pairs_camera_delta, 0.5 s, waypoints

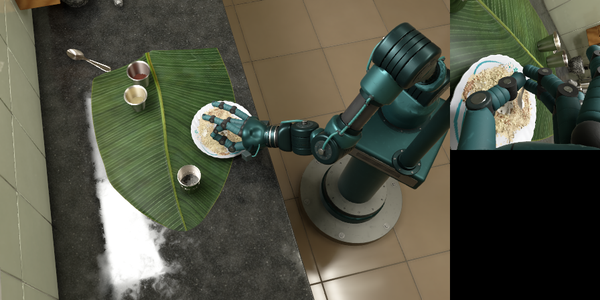R -19 -43 1365, -92 -5 39, -19 -82 -55, 0, tips 0 -9 143, 35 77 146, 12 5 146, -12 5 146, -35 78 145. Camera 2195, 2 -43 -90

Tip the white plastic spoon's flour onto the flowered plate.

position x=+0 y=-15 z=-4 rotation rx=-11.0 ry=+3.5 rz=-8.8 thumb thumb_x=+0 thumb_y=+19 thumb_z=-10 middle middle_x=+0 middle_y=-19 middle_z=-11 ring ring_x=+0 ring_y=-17 ring_z=-9
